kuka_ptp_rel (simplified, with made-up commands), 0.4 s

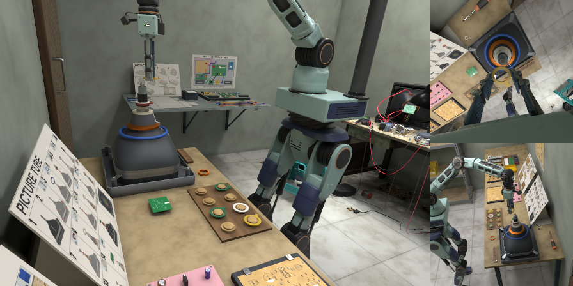R joints -8 49 -46 65 34 79 -12, 613 -166 371, -1 0 -100, -38 -93 0, 47. Torso joints 426. Base. Camera 857 801 480, -44 -83 -34, -89 45 6

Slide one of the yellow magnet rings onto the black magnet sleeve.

PTP_REL {A1 4.61, A2 4.14, A3 1.55, A4 -7.59, A5 0.98, A6 2.16, A7 -0.72}
GRIP(37.2)
